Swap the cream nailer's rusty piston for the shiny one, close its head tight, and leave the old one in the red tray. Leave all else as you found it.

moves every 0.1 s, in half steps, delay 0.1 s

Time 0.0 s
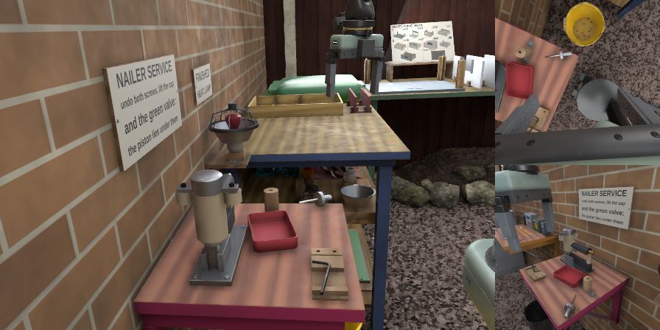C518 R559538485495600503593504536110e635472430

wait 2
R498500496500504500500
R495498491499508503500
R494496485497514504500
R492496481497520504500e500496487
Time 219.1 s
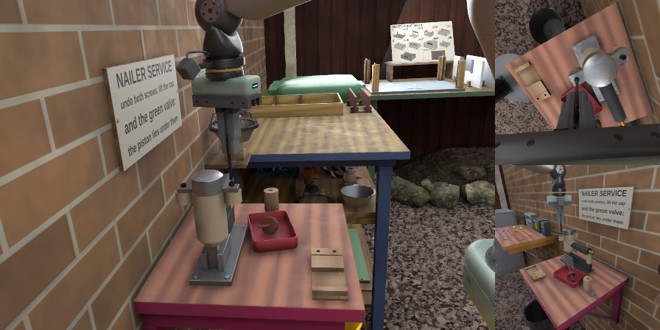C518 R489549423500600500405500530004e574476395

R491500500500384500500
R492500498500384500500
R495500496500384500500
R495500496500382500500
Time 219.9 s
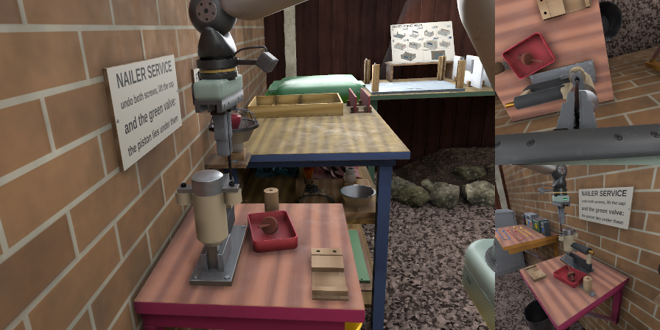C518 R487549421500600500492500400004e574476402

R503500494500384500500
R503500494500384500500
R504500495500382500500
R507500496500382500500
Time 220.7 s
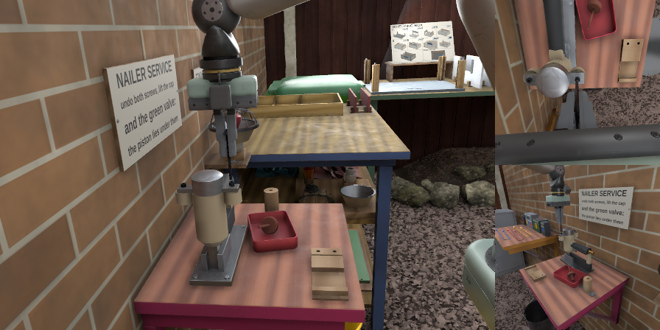C518 R489549419500600500599500514004e577475408

R504510500500434500500
R501518502500486500500
R497514499500546500500
R493510499500594500500e491502482
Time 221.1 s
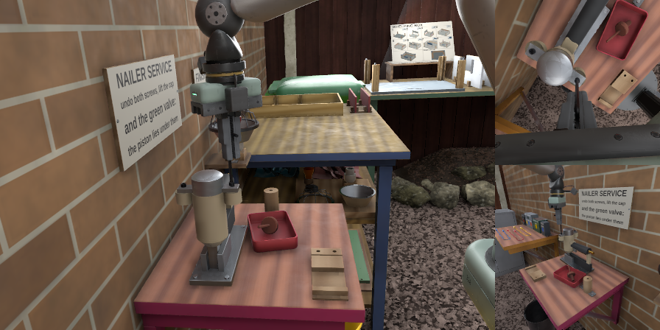C518 R489551419500600500592500538004e578475409

R493510499500614500500
R492510502500618500500
R492510502500620500500
R493510504499620498500
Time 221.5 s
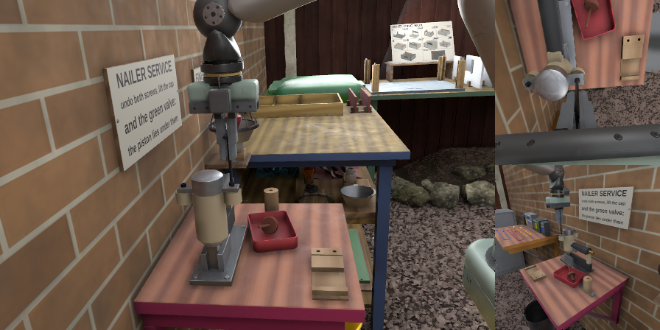C518 R488551419499600500588501453004e576475405

R494510506500618500500
R495510507500618500500
R498510508500620500500
R498510508500620500500
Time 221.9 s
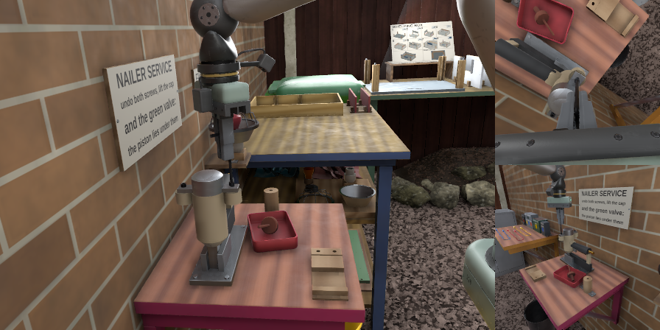C518 R487551420500600500530500405004e574476402

R499510507500618500500
R502510508500618500500
R504510507500620500500
R504510507499620498500
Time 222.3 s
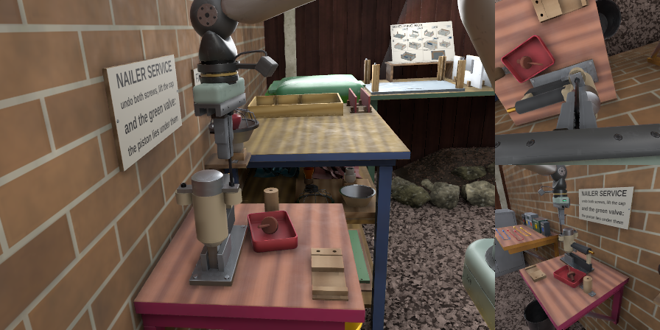C518 R487551422499600500435500424004e574476400

R505510504499618498500
R506510503502618499500
R507510501502620499500
R506510499502620499500e498502474
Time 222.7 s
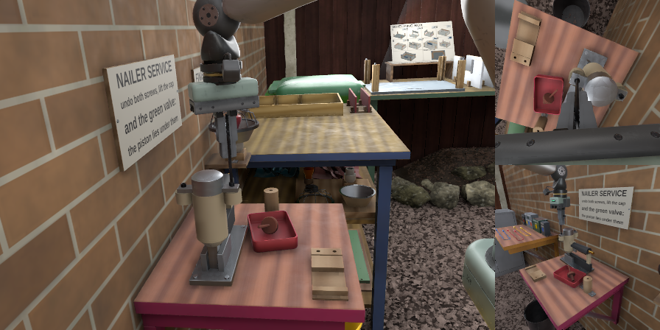C518 R489551423500600500400500492004e574476396

R505510497502618499500e497504472
R505510497500618500500e498504474
R504510495500620500500e497502477
R503510494501620497500e496504475
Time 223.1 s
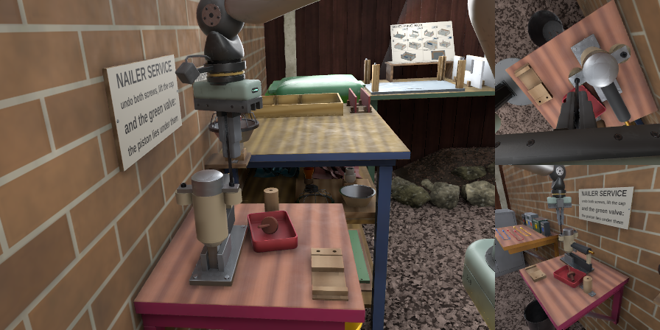C518 R490551422500600500440500580004e574476391

R501510493499620498500
R501508493500610500500
R500498496502568499500
R499488498502518499500
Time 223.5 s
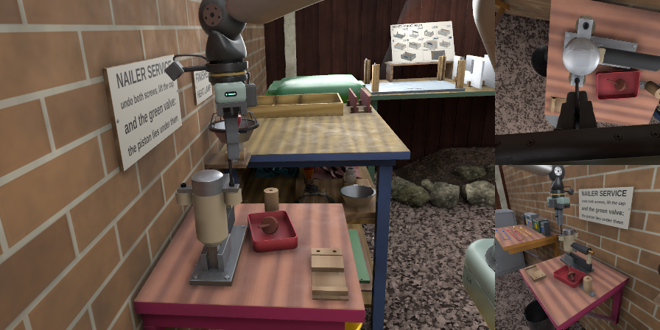C518 R491551421500600500506500600004e573477387

R499488503500456500500
R499496507500408500500
R498502508500388500500
R496500505500384500500
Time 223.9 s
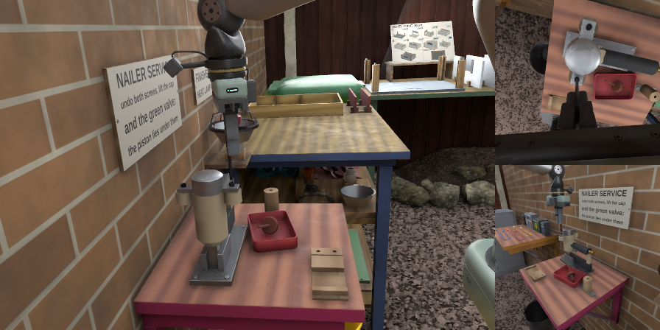C518 R490550422500600500464500593004e574476390

R496498505498384501500
R496500505500384500500
R493500504500384500500
R491500500500384500500
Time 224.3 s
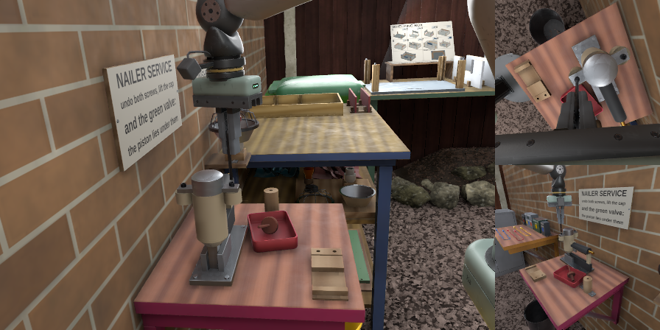C518 R489550423500600500405500530004e574476395

R493500499500382500500
R495500498500382500500
R494500497500384500500
R493500495500384500500
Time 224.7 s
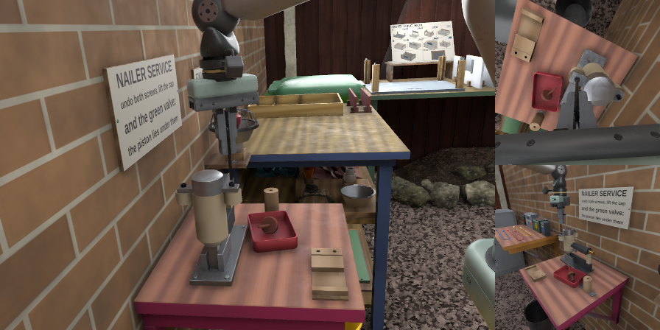C518 R488550422500600500417500444004e574476399

R496500493500384500500
R499500494500384500500
R499500494500384500500
R499500494500384500500
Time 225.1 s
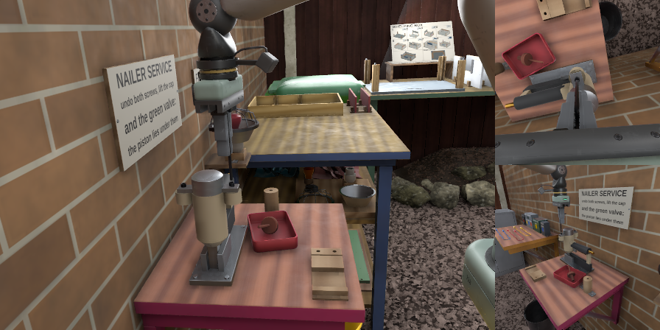C518 R487550421500600500492500400004e574476402

R501500493500384500500
R503500494500382500500
R506500494500384500500
R507500496500384500500
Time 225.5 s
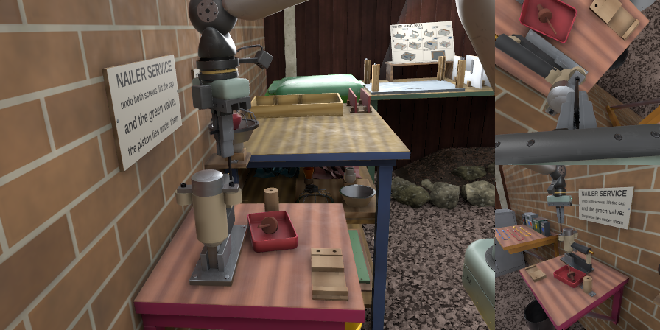C518 R487550420500600500573500432004e576475405

R507500496500384500500
R506500499500384500500
R507500501500384500500
R507500501500392500500e507498505
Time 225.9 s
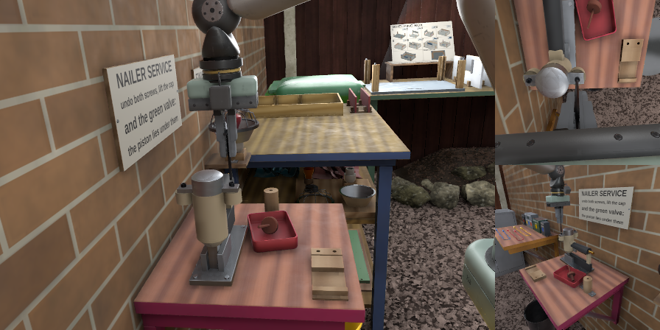C518 R489550419500600500597500525004e577475408

R504500500500432500500
hold
R501500502500496500500
hold
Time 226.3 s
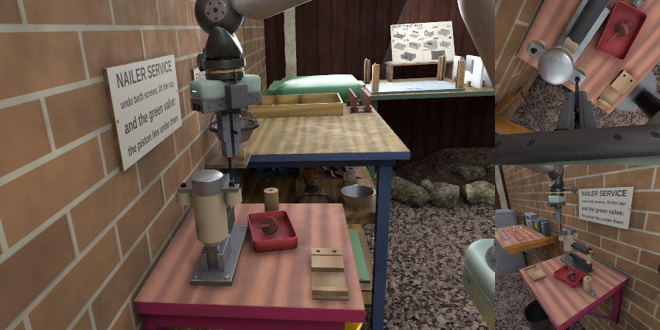C518 R490550419500600500585500553004e578475408

hold
R500510500
R500520500500508500500
R496514500500550500500
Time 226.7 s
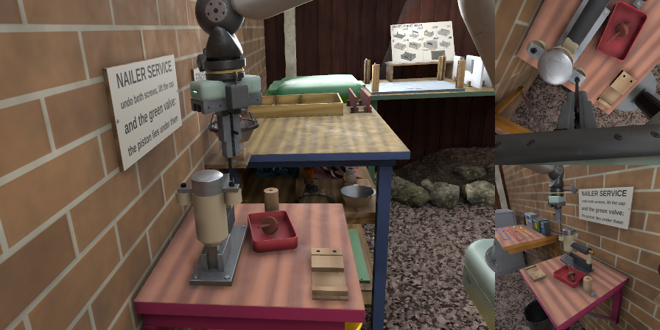C518 R490551419500600500585500552004e578475408

R495510498500594500500
R493510499499614498500
R492510502499618498500
R492510502499618498500
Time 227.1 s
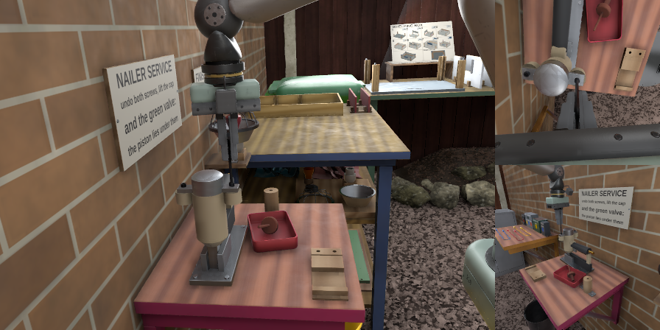C518 R488551419500600500599500485004e576475406

R493510504500618500500
R494510506500618500500
R495510507500618500500
R498510508500618500500
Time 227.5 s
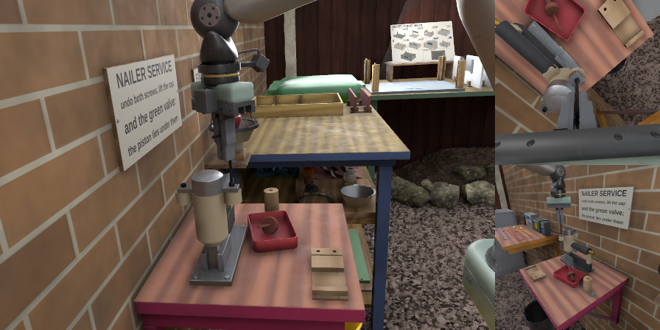C518 R487551420499600500540500408004e574476403

R499510507500618500500
R499510507499618498500
R502510508499618498500
R504510507502618499500
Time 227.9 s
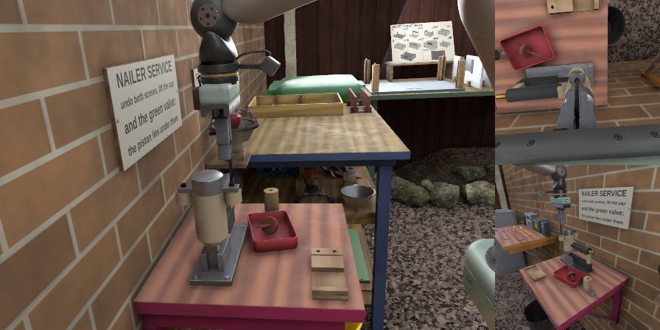C518 R487551422500600499454499411004e573476400

R505510504502618499500
R506510503499618498500
R506510503499620498500e496502475
R507510501502618499500
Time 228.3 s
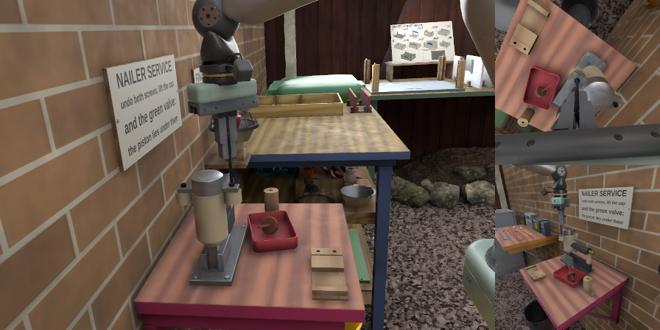C518 R488551423500600499405499470004e573476396

R506510499502618499500
R507510496499618498500
R507510496499618498500
R506510494502618499500
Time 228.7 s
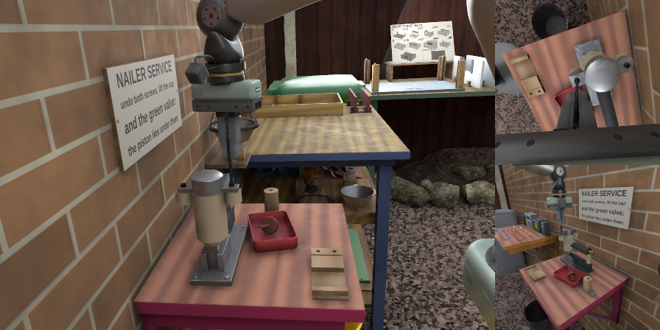C518 R490551422500600499417500556004e574476392

R503510494501618497500
R501510493499618498500
R501508493499610498500
R500498496502568499500
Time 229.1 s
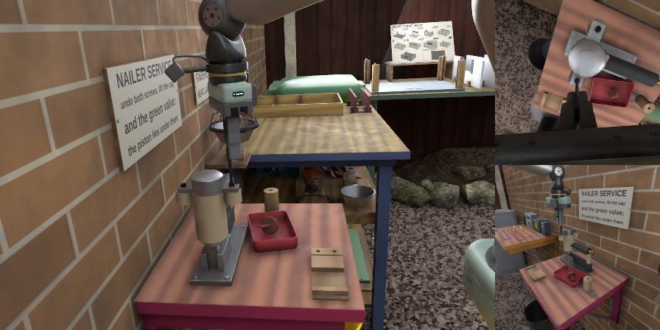C518 R491551421500600499500501600004e573477387

R499488498502516499500
R499488503500456500500
R499496507500408500500
R498502508500388500500
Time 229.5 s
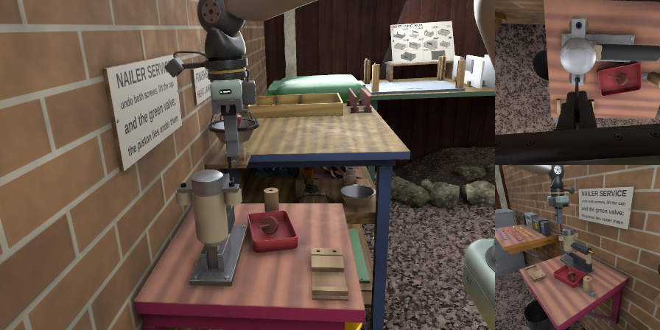C518 R490550421500600500485500599004e573477389

R496500505500384500500
R496500505500384500500
R496500505498384501500
R493500504498384501500
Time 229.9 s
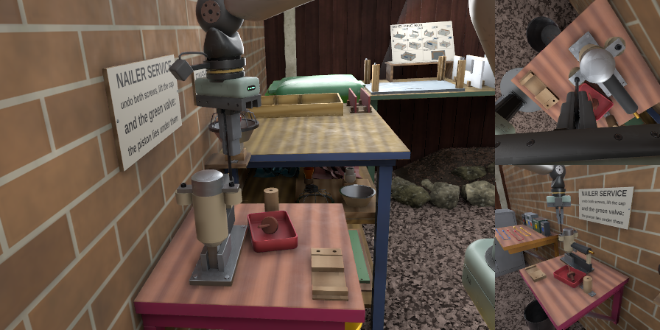C518 R490550422500600500414500551004e574476394

R492500502500382500500
R492500498500382500500
R494500497500384500500
R494500497500384500500
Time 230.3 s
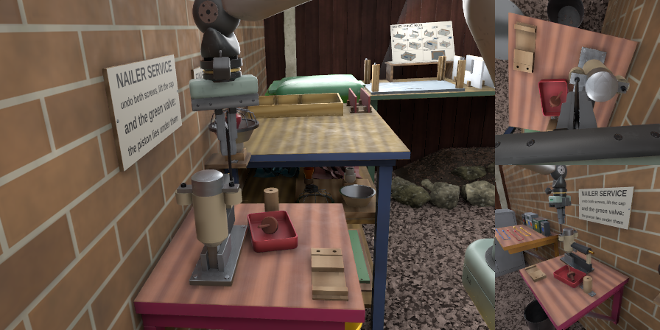C518 R488550422500600500407500464004e574476398

R495500496500384500500
R497500495500384500500
R496500493501384502500
R498500492500384500500
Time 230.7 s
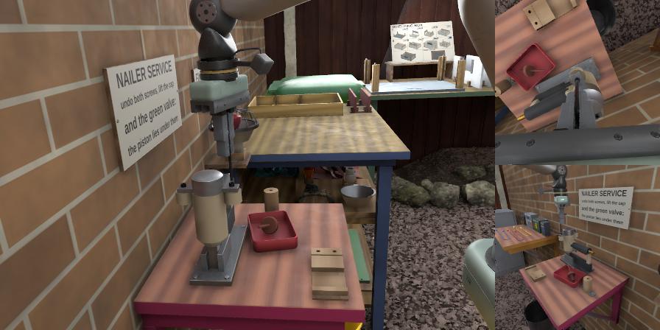C518 R487550421500600500470500405004e574476401

R501500493500382500500
R502500495500384500500
R503500494500384500500
R505500493500384500500e507498505
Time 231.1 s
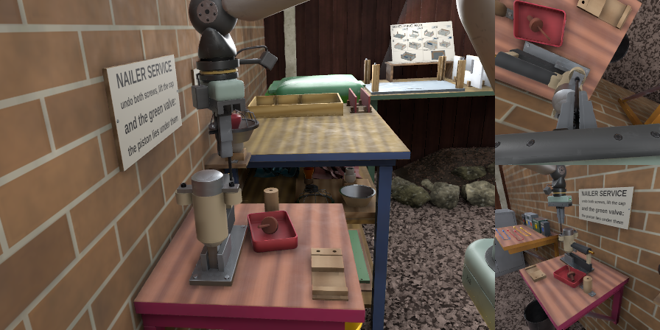C518 R487550420500600500555500417004e575476404

R507500496500384500500e507496505
R508500498500384500500
R506500499500382500500
R506500499500382500500
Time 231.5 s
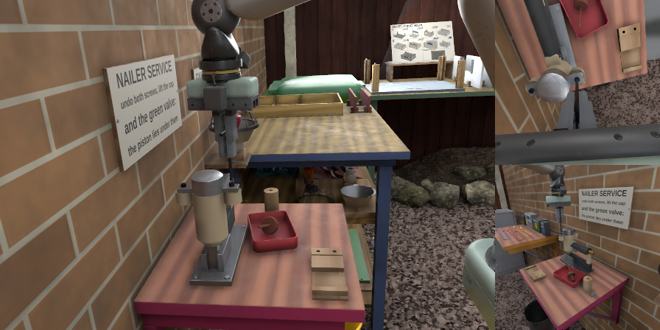C518 R489550419500600500600500491004e577475406

R506502503500392500500
R504510503498434501500
R502518499500478500500
hold
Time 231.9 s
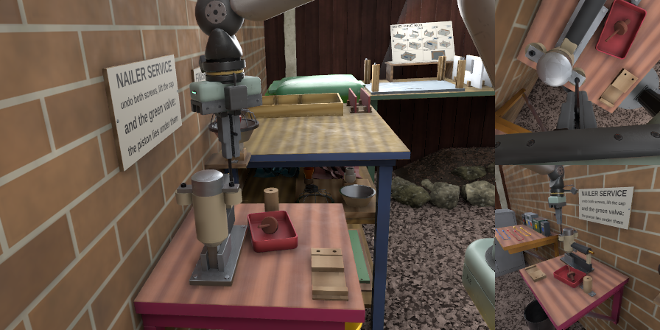C518 R490551419500600500585500552004e578475408

R500508500
hold
hold
R497508499499548498500
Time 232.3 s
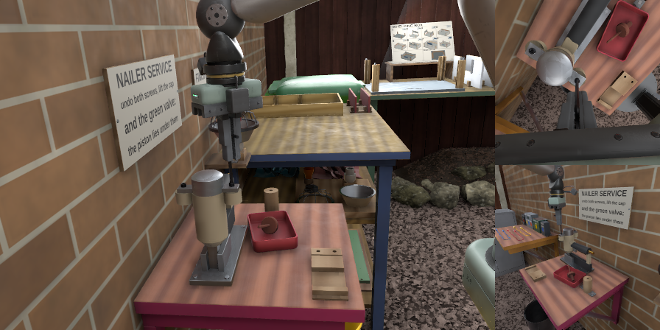C518 R490551419500600500585500553004e578475408

R493510499497596499500
R493510499500612500500
R493510499500612500500
R492510502500612500500
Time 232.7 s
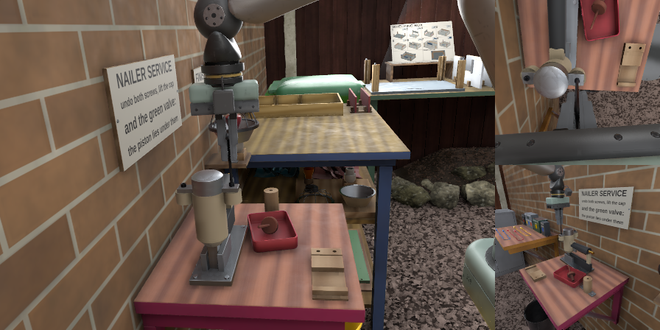C518 R488551419499600500595501468004e576475406

R493510504499614498500
R494510506499614498500
R494510506500614500500
R497510506500614500500
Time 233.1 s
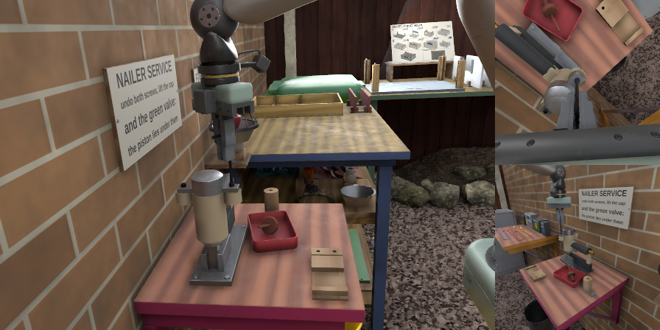C518 R487551420500600500548500412004e574476403

R498510508500614500500
R499510507500614500500
R501510506500614500500
R501510506500612500500
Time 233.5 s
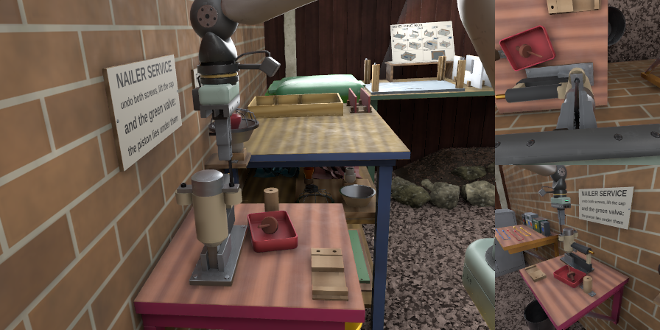C518 R487551421499600500465500406004e574476400

R503510505499612498500e493504479
R505510504499614498500
R506510503502614499500
R505510502502614499500
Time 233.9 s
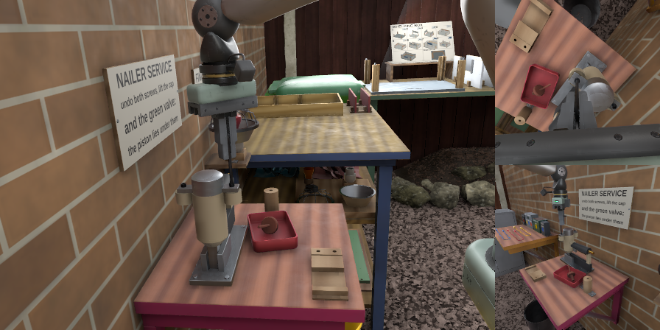C518 R488551423500600500403500475004e573476396

R507510501499612498500
R506510499500596500500
R504510498502578499500
R504510498501572497500
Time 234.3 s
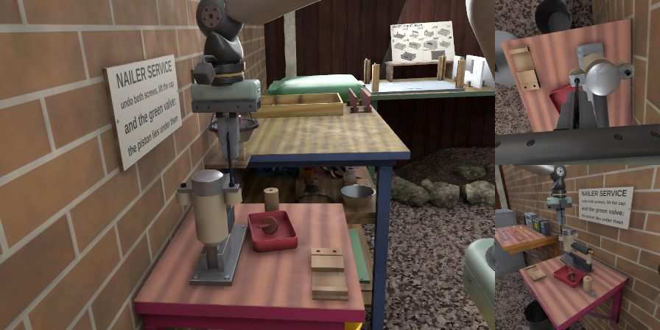C518 R489552423500600500406500535004e573476393

R504510498499566498500
R502504499500540500500
R500504500500516500500
R500504500
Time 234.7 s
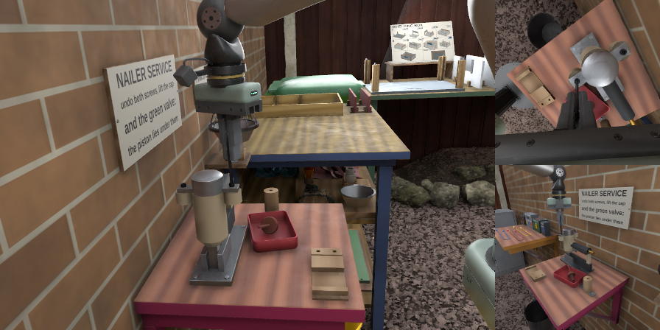C518 R490552422500600500421500562004e573477392

hold
R500504500500508500500
R501504497500540500500
R503504496500572500500
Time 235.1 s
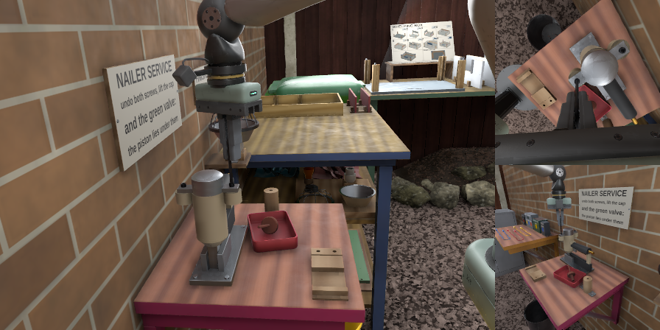C518 R490552422500600500430500571004e573477391

R503504496500580500500
R502504495500576500500
R500504496500574500500
R500504496500568500500
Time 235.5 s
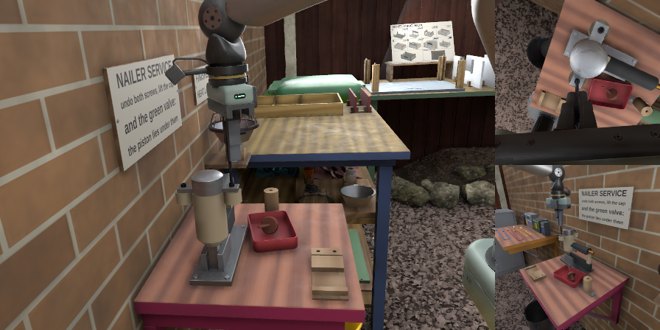C518 R491552421500600500478500598004e573477388

R501504497500544500500
hold
R500504500
hold
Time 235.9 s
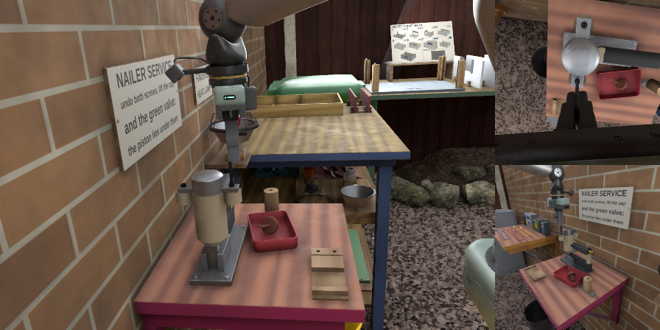C518 R491552421500600500494500600004e573477387

R500504500500510500500
R499504498500524500500
R499504498500540500500
R499504498500548500500
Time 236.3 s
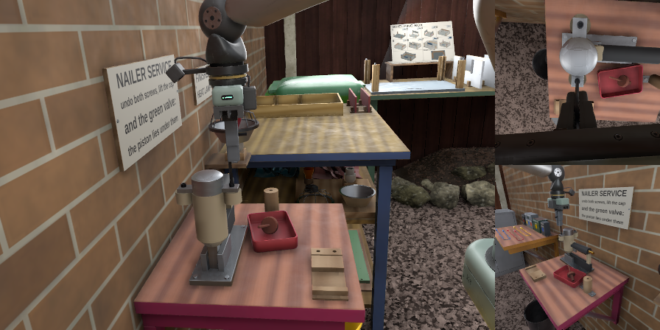C518 R491552421500600499508501600004e572477386

R499504498500546500500
R499504498500532500500
hold
hold
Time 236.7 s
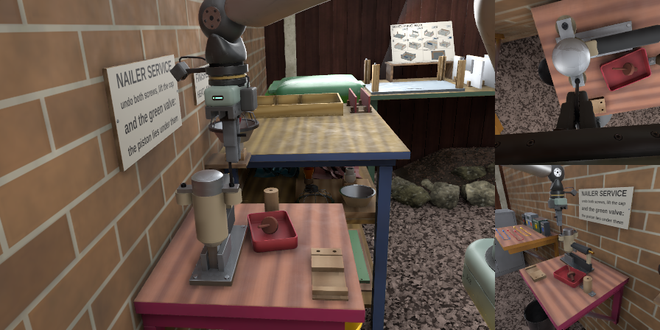C518 R490552420500600499527501596005e572478385

R500504500502498499500
R501502502502488499500
R501502502500484500500
R501498502500484500500
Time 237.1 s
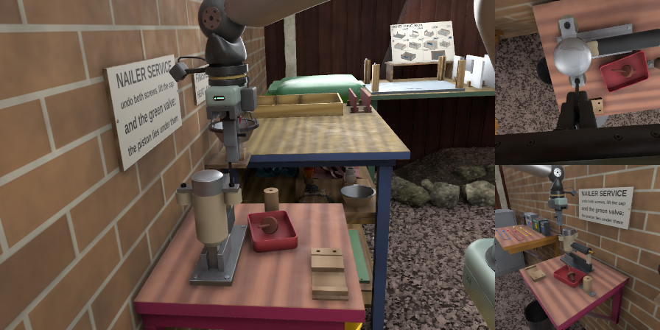C518 R491552420500600500519500598004e572478386

R500488500500486500500
R503478501500488500500
R515486503500484500500
R530500505500476500500
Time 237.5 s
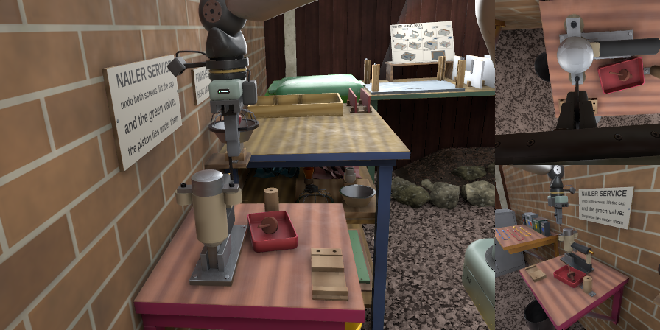C518 R493550421500600500505500600004e575476387

R541512505500454500500
R547518507498428501500
R549524508499412503500
R552528509501402502500
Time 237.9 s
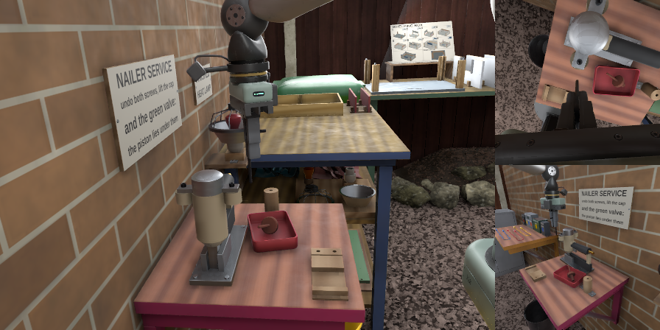C518 R503554423499600499450500587004e584472391

R554528508501398502500
R552530509501398502500
R552532509501398502500
R551534507501396502500
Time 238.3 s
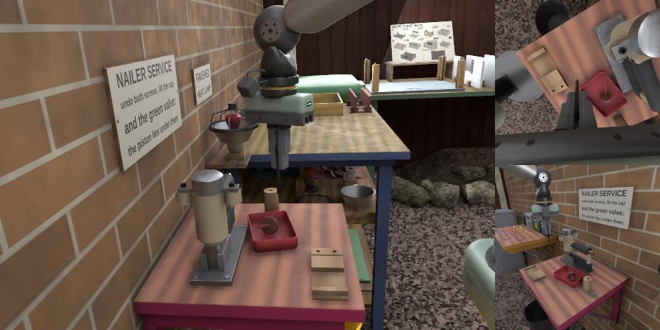C518 R514560424498600499406499535004e594468396

R552536509501396502500
R552538509503398501500
R549540508502398499500
R548542509504398498500
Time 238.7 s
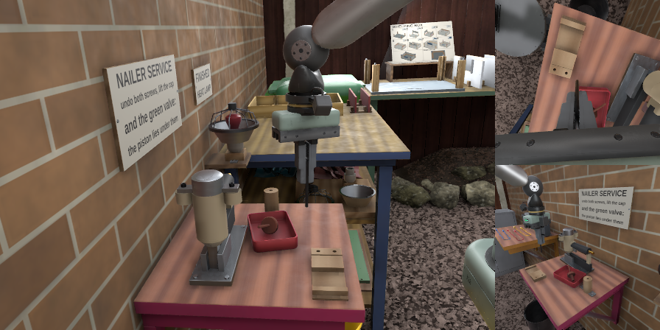C518 R525569426498600499409498458004e601467399

R542546507504398498500
R540550506502402499500
R530552505502418499500
R518548504502438499500
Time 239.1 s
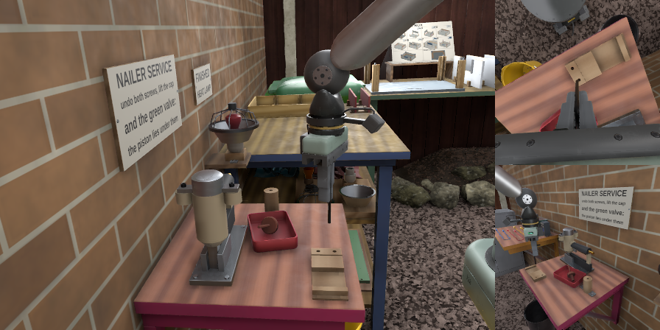C518 R534581427499600500465500406004e601467400

R508538502501464497500
R503526501500484500500
R502514499
hold
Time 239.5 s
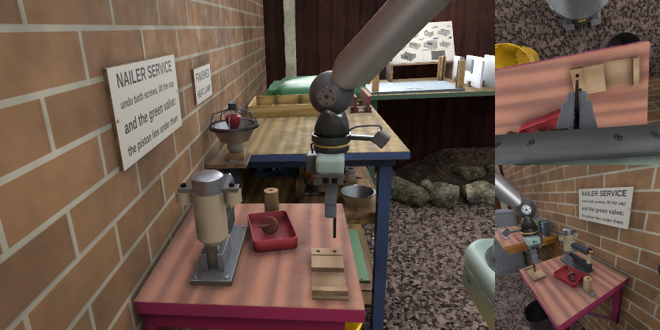C518 R535586428500600500476500403004e597467400

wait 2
R500502500
R500506500
R499510498
R499512498
